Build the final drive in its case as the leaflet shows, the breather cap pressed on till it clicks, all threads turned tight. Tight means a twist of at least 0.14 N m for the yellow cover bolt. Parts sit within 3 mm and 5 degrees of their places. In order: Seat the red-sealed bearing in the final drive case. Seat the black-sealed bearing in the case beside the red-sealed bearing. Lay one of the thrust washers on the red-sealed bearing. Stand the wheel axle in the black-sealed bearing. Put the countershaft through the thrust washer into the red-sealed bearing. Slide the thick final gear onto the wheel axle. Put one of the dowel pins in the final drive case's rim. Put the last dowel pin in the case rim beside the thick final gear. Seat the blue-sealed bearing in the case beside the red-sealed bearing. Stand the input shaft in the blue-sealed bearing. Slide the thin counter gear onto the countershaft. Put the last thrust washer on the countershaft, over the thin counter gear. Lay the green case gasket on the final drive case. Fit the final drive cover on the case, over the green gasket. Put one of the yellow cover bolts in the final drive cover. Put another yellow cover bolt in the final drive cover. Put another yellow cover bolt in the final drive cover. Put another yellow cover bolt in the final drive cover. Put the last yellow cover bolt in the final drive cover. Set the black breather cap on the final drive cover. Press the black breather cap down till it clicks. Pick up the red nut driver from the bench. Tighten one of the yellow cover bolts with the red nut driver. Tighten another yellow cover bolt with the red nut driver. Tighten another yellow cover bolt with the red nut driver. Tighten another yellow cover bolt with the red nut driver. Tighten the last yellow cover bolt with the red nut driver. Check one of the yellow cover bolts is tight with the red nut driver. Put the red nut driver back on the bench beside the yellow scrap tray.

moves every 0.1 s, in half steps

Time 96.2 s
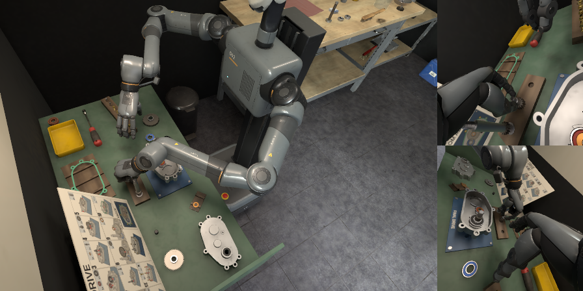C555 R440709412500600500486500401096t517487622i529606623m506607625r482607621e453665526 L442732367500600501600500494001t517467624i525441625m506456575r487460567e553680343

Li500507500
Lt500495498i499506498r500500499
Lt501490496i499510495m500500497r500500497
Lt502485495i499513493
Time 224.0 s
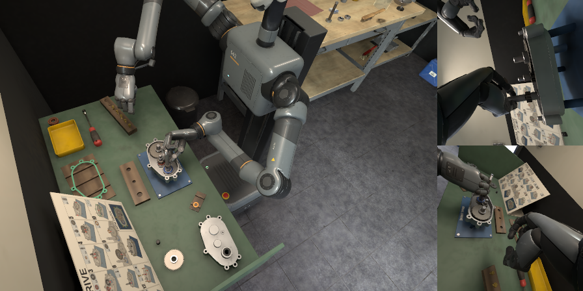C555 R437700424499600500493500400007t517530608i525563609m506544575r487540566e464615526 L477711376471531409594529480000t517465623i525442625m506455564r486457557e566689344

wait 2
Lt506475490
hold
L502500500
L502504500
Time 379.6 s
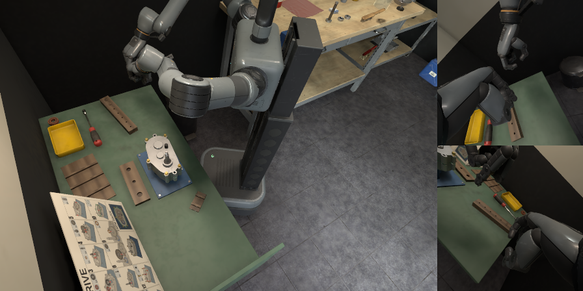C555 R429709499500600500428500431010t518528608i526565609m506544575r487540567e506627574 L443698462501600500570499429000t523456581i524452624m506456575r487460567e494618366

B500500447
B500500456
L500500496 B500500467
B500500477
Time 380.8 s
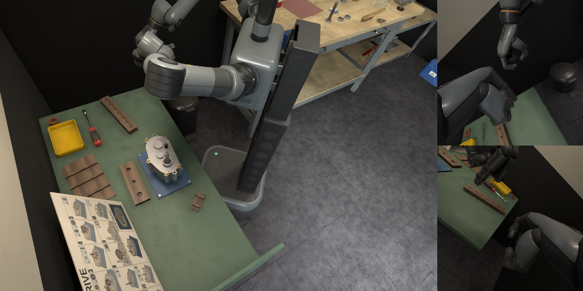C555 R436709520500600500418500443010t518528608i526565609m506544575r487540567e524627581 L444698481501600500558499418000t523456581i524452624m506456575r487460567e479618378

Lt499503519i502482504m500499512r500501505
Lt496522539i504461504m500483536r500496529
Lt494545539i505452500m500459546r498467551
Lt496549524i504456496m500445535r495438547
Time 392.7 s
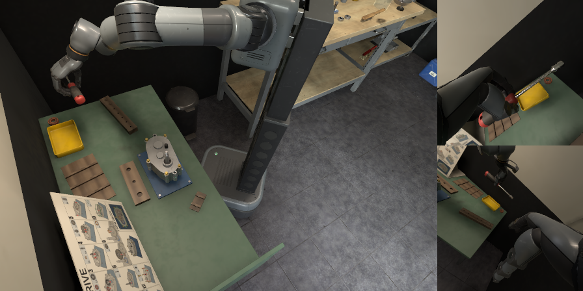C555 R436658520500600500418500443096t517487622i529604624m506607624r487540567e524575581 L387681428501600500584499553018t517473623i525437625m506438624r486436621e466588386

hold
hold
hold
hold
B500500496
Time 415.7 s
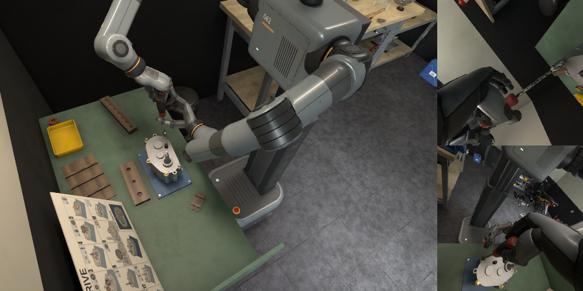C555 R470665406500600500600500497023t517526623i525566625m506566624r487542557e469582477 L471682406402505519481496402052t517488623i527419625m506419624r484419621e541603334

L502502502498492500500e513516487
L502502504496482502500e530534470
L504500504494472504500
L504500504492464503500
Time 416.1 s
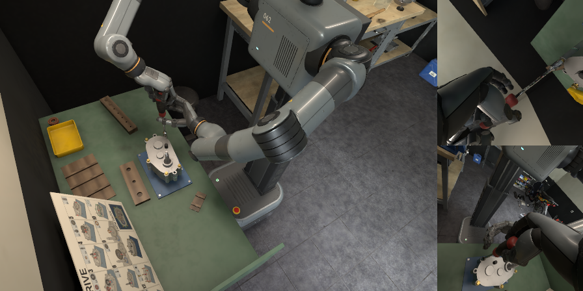C555 R470665406500600500600500497023t517526623i525566625m506566624r487542557e469582477 L471683407400504507493493401052t517488623i527419625m506419624r484419621e546609330

L502500506490462505500
R500498502 L502502506490464505500
L502502504494478502500e502528506
R500500502
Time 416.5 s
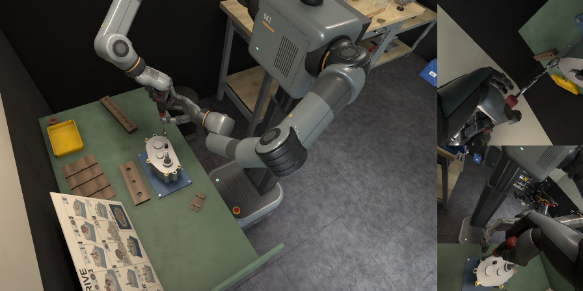C555 R470665407500600500600500497023t517526623i525566625m506566624r487542557e469581477 L472683407402502483517486402052t517488623i527419625m506419624r484419621e549619329

hold
hold
hold
hold
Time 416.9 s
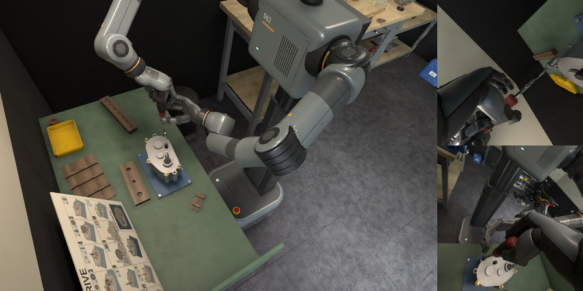C555 R470665407500600500600500497023t517526623i525566625m506566624r487542557e469581477 L472683407402502482517486402052t517488623i527419625m506419624r484419621e549619329

Re498510506
Re493530516
Re490546521
Re491552519
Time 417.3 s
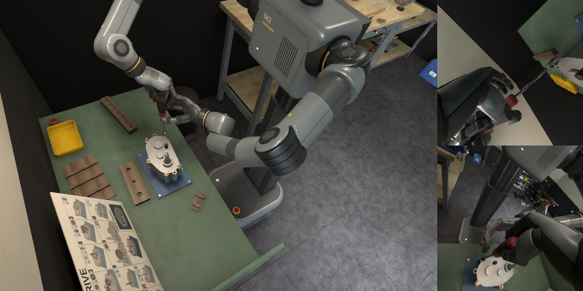C555 R470665407500600500600500497023t517526623i525566625m506566624r487542557e468587480 L472683407402502482517486402052t517488623i527419625m506419624r484419621e548619329

R500498500e493554519
Re495554518
Re497554516
Re497556512
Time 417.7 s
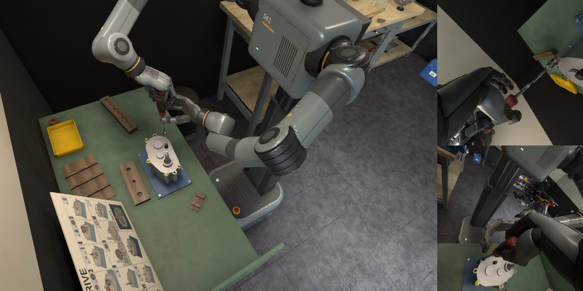C555 R470665407500600500600500497023t517526623i525566625m506566624r487542557e467599484 L472683407402502483517486402052t517488623i527419625m506419624r484419621e549619329

Re501560508
Re502556504
Re506560504
Re508562501
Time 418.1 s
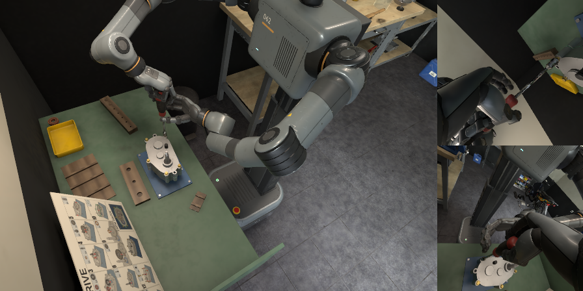C555 R470665407500600500600500497023t517526623i525566625m506566624r487542557e467612485 L472683407402502482517486402052t517488623i527419625m506419624r484419621e549619329

R500500500e509560493
Re513560493
Re515562489
Re517560485
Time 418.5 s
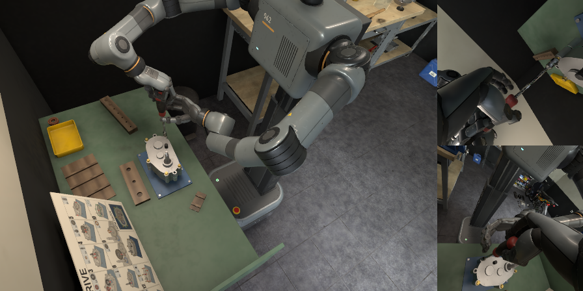C555 R470665407500600500600500497023t516526623i525566625m506566624r487542557e470626484 L472683407402502482517486402052t517488623i527419625m506419624r484419621e549619329

Re519558483
R500498498500502502500t503515496m500493498r500501499e519552481
R502498500500520502500
R504498500500544500500
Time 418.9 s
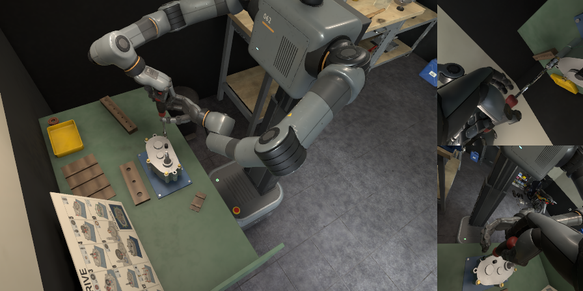C555 R470665407500600500600500491023t517526623i525566625m506566624r486543556e474636482 L472683407402502482517486402052t517488623i527419625m506419624r484419621e549619329

R502500502500572500500
R502500502500596500500
R502500502498608500500
R502500502498610502500e538516587
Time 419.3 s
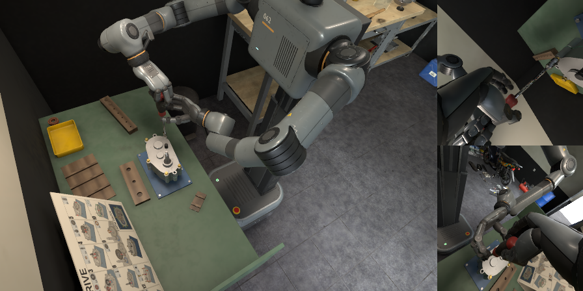C555 R470665407500600501573500431023t517526623i525566625m506566624r486543556e479640498 L472683407402502483517486402052t517488623i527419625m506419624r484419621e549619329

R502500500500610502500
R504500498498606500500
R502498498498578500500
R502498498498546500500
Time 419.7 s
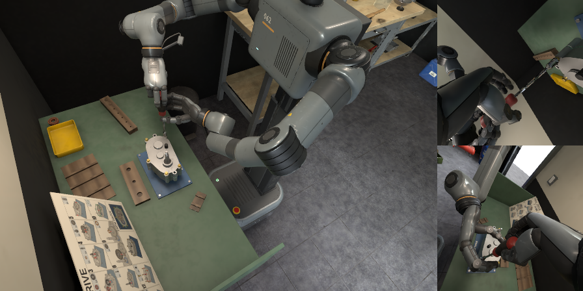C555 R470665407500600501508501400023t517526623i525566625m506566624r486543556e485640512 L472683407402502483517486402052t517488623i527419625m506419624r484419621e548619329

R500498498498532500500
R500498498500528502500e508508505
R502498498500526502500e519538489
R504498496500526502500e547598455
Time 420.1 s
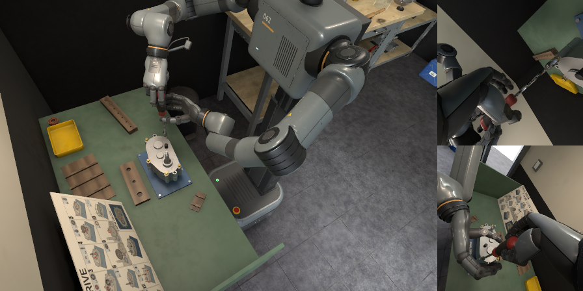C555 R470665406500600500485500401023t517526623i525566625m506566624r486543556e487643513 L472683407402502482517486402052t517488623i527419625m506419624r484419621e549619329

R502498498500528500500t501514497m500494498e570624429
R500498500500534500500t501515496i499491497m500493497e581616414
R498498500502542502500e596604397
R500498500502550502500e607586386
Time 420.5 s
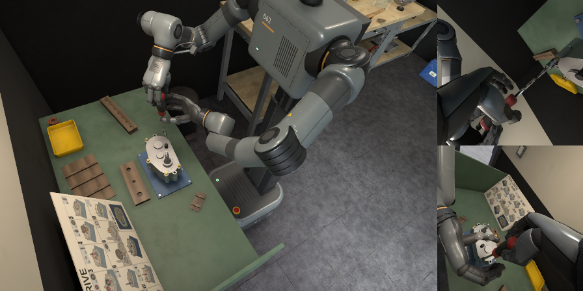C555 R470666406500600499460499408023t517526623i525566624m506566624r486543556e505668495 L472683407402502482517486402052t517488623i527419625m506419624r484419621e549619329

R502498500502552500500e607560390
R500498502500544500500e583534416
R500498504500524502500
R500498502e511504487
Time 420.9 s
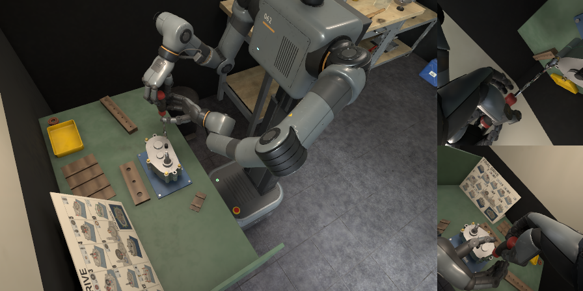C555 R470666407501600499434500425023t517526623i525565624m506566624r486543556e523677479 L472683406402502482517486402052t517488623i527419625m506419624r484419621e549619329

L498500502
hold
hold
hold
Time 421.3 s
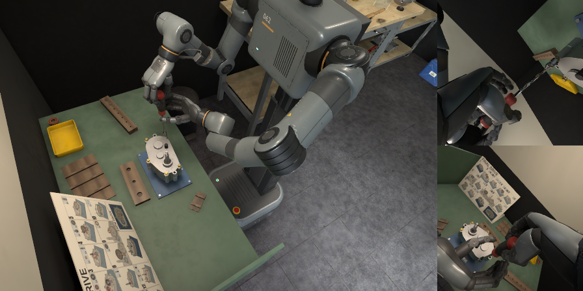C555 R470666407500600499434500424023t517526623i525565624m506566624r486543556e523677478 L472683407402502483517486402052t517488623i527419625m506419624r484419621e549619329

hold
hold
hold
hold
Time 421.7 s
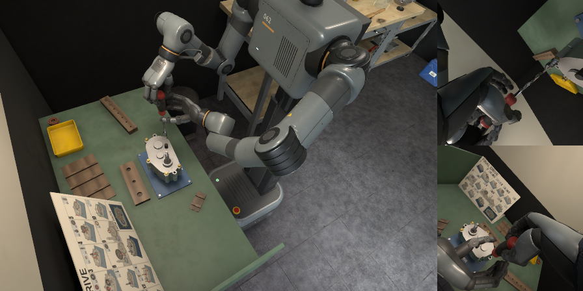C555 R470665407500600500435500424023t517526623i525565624m506566624r486543556e523677478 L472683407402502482517486402052t517488623i527419625m506419624r484419621e549619329

hold
R504498498500500498500t501510498i500495499m500495499
R506500496502496496500t500502500i500499500m500499500
R506500496502476498500t500499500i500501500m500501500e470490520
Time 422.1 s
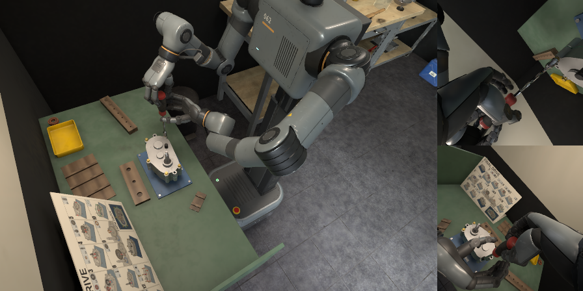C555 R471665406501600500437501422025t516525624i525566625m506566625r486543556e522677477 L472683407402502482517486402052t517488623i527419625m506419624r484419621e549619329

R504500498500450500500t500499500i500501500m500501500e444480548
R500500502500420500500t500499500i500502500m500502500
R498500504500398498500t500498500i500502500m500503500
R498500502498386498500i500502500e423460516
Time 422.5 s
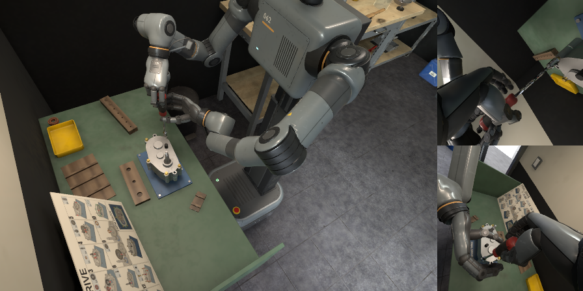C555 R471665406501600501496501400029t516523624i525568625m506569625r486543556e510672484 L472683407402502483517486402052t517488623i527419625m506419624r484419621e549619329

R500500500498384500500e397432538
R500500500498384500500i500502500m500501500r500499503e382406543
R498500504500386498500r500499504e386390526
R496500506500386496500r500499503e400384500
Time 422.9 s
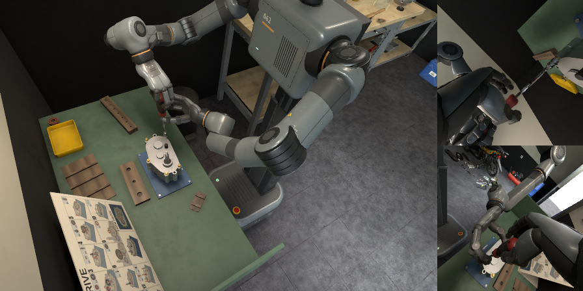C555 R471665407500600501574501433032t517522624i526570625m506571625r487542559e487654491 L472683407402502482517486402052t517488623i527419625m506419624r484419621e549619329

R496500504500386496500e413382477
R496500500498386498500r500499501e429384459
R496498500498392500500r500499503e444388446
R496498500500412500500r500499505e464406451
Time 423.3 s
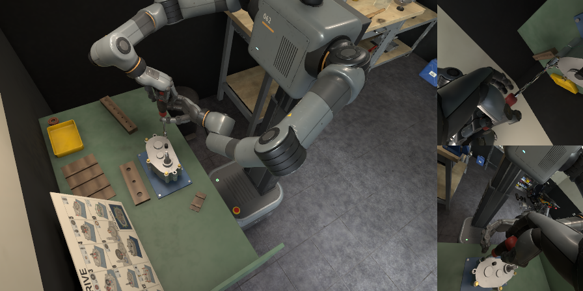C555 R470665406501600500600499509032t516522624i526571625m506571625r487541561e471629483 L472683406402502482517486402052t517488623i527419625m506419624r484419621e549619329

R498498502500436500500t500504500i500497500m500497500r500499506e479434462
R500500502500466500500t500506500i500495500m500494500
R500500502t500506500e497488492
Rt500501500i499495500m500500499e498492498
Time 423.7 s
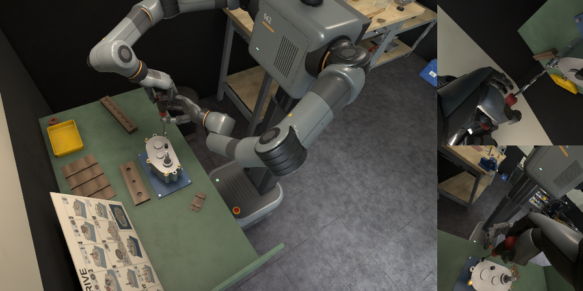C555 R470665407501600500595499530028t517524624i525567625m506568626r487540566e468620477 L472683407402502482517486402052t517488623i527419625m506419624r484419621e549619329

Rt500505499i500498500m500497499
Rt501511497i500496499m500494498r500500498
Rt501517496i500494498m500491498r500500497
Rt501513497i500495498m500493498
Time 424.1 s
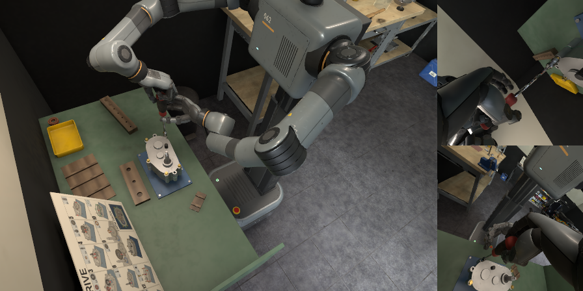C555 R470665407501600500595499530026t517525624i525566625m506568625r487540564e468620477 L472683407402502483517486402052t517488623i527419625m506419624r484419621e548619329

Rr500500497
Rr500500497e502512498
Rt501513497e506526498
Rr500500497e506526496
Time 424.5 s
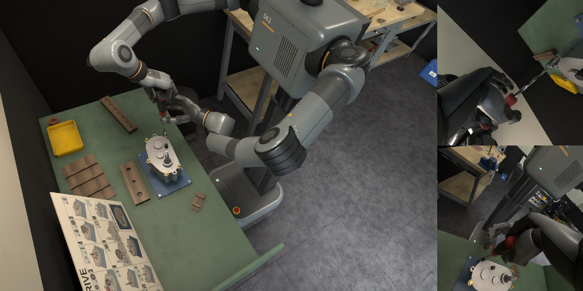C555 R470665407501600500595499530026t517525624i525566624m506568625r487540561e469622477 L472683407402502483517486402052t517488623i527419625m506419624r484419621e549619329

R500500500500518500500t501514497i500494499e501508508
R502500500500542500500m500492498r500501497e498490532
R502500502500572500500t501515496m500492497
R502500504500596500500t501516496i499493498m500491497r500501498
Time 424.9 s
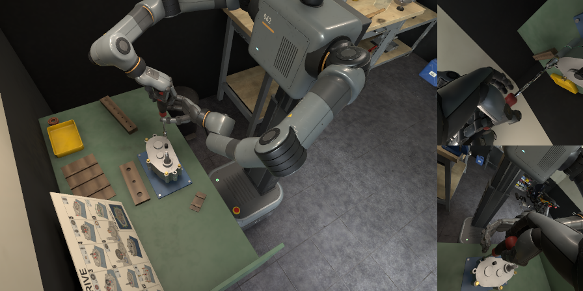C555 R470665406500600501600500491025t517525624i525566625m506568625r487541558e469623484 L472683406402502482517486402052t517488623i527419625m506419624r484419621e549619329

R502500504500608500500t502517496r500501499
R502500502500612500500r500501499
R502500500500612500500r500501499e533498599
R502500498498612500500
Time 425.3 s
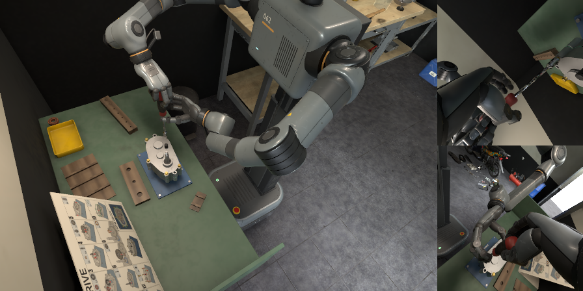C555 R470665407500600501560501420025t517525624i525566625m506568625r487542557e474623504 L472683407402502483517486402052t517488623i527419625m506419624r484419621e549619329

R502500498498606500500
R502500498498600500500
R502500498498580500500
R502500498498546500500
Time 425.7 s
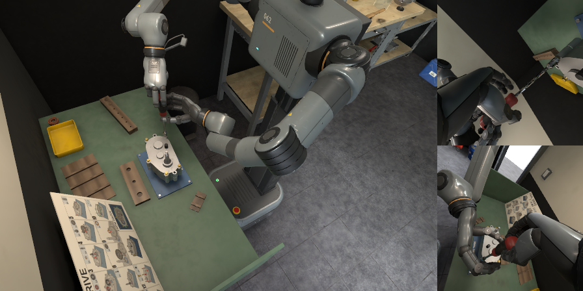C555 R470665407501600500498500400025t517525624i525566625m506568625r486542557e479616517 L472683407402502483517486402052t517488623i527419625m506419624r484419621e549619329

R506500494500520500500e502502502
R519500483502504502500e507580483
R513498487500506502500e534662468
R489498507500520500500e561674468
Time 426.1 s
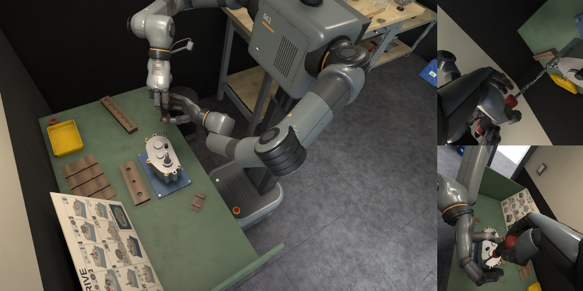C555 R472665404501600500490500400025t517525624i525566625m506568625r486542557e482632514 L472683406402502482517486402052t517488623i527419625m506419624r484419621e549619329

R483500515500524500500e559624468
R493500510500518500500t501513497i500494499m500493498e542580469
R500500504502510500500t500505499i500498499m500497499e524544480
R500500500t500499500i500501500m500501500
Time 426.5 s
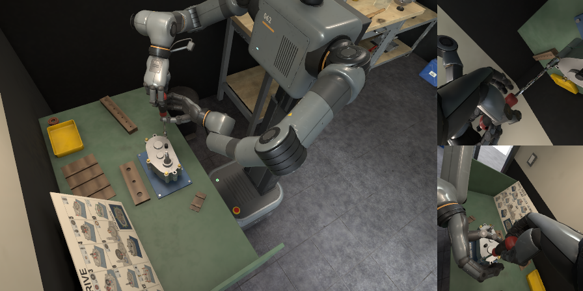C555 R471665407501600500478501402026t517525624i525567625m506568625r486542557e492652508 L472683407402502483517486402052t517488623i527419625m506419624r484419621e549619329

Rt500499500i500501500m500501500
Rt500499500i500502500m500502500
Rt500498500i500503500m500502500
Rt500497500i500503500m500503500
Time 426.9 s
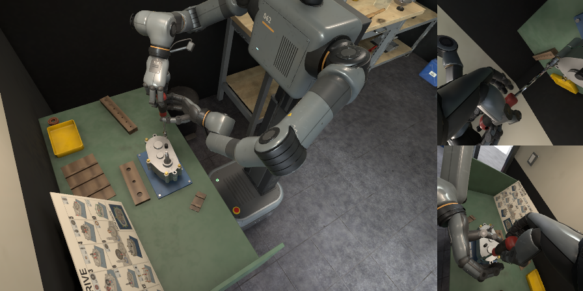C555 R471665406501600501479501402031t517522624i526569625m506571625r486542557e492652508 L472683407402502482517486402052t517488623i527419625m506419624r484419621e549619329

Rt500498500
R500500500500498500500m500501500r500499504
R500500500498480500500t500501500r500499505
R500500500498454500500r500499505
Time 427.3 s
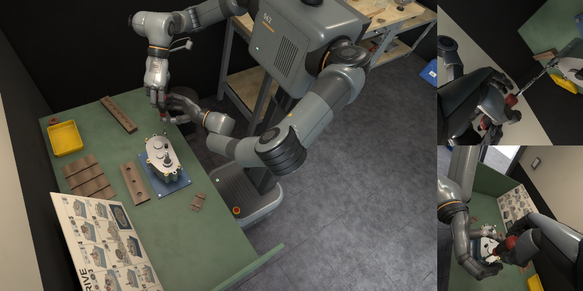C555 R471665406501600500490500401034t517521624i526571625m506572625r487541560e491652508 L472683407402502483517486402052t517488623i527419625m506419624r484419621e549619329

R500500502500426500500m500499500r500499506
R498500502500404500500r500499505
R498500500500392500500e460486439
R498500498500388500500r500500502
